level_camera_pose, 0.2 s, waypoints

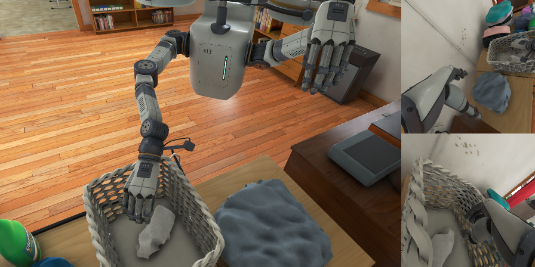R -110 567 307, -4 93 -36, -10 -37 -92, 27, tips 15 26 124, 21 68 125, 4 67 125, -12 67 122, -28 69 109. L 243 225 457, 0 100 0, 28 0 96, 96, tips 15 12 123, 21 -106 124, 4 -106 125, -13 -107 122, -28 -104 102. Camera 1423, 3 67 74, 100 -5 0
R472642327496593464490463408027t500500500i500500500m500500500r500500500l500500500 L561556364500600500528500596096t500500500i500500500m500500500r500500500l500500500

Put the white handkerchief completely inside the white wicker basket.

R472642327496593464490463408030t500498500i500502500m500503500r500503500l501503500
